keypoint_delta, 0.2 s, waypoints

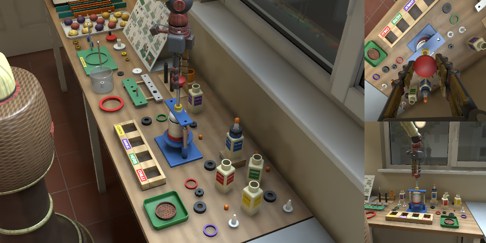R -2 831 1218, 0 100 0, 28 0 96, 45. Base. Camera 2001, 1 64 77, 100 -1 0

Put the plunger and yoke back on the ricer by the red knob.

R501507500502500507498500493 B500500500
